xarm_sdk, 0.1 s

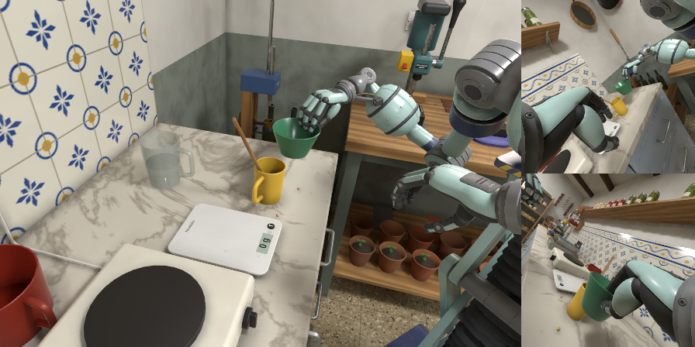R 226 -531 154, 61 9 -79, 78 12 62, 0, tips 16 37 123, 21 51 125, 4 52 124, -12 57 121. L 327 -121 219, 3 -42 -91, -8 90 -42, 36, tips 15 -21 124, 22 -72 126, 4 -73 126, -12 -73 122. Camera 768 108 567, -43 -70 -56, -87 49 5
right.set_servo_cartesian([226.5, -530.9, 154.1, 142.0, 0.2, 98.3])
right.set_gripper_position(0)
right.move_thumb(15.5, 37.2, 123.5)
right.move_index(20.8, 50.9, 125.4)
right.move_middle(4.5, 51.7, 124.0)
right.move_ring(-12.4, 56.7, 121.4)
left.set_servo_cartesian([327.1, -120.6, 219.5, -155.2, -0.4, -175.3])
left.set_gripper_position(322)
left.move_thumb(15.2, -21.2, 124.3)
left.move_index(21.5, -72.4, 125.5)
left.move_middle(4.4, -72.8, 125.6)
left.move_ring(-12.5, -73.1, 121.5)

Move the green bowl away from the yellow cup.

right.set_servo_cartesian([237.4, -563.9, 129.8, 142.1, 0.2, 89.8])
right.move_thumb(16.8, 54.4, 116.7)
right.move_index(19.7, 38.2, 120.1)
right.move_middle(4.7, 49.0, 123.0)
right.move_ring(-12.0, 54.7, 120.3)
left.set_servo_cartesian([327.2, -120.3, 219.6, -155.3, -0.4, -175.3])
left.set_gripper_position(325)
left.move_thumb(15.0, -21.4, 124.3)
left.move_middle(4.4, -72.9, 125.6)
left.move_ring(-12.5, -73.0, 121.5)
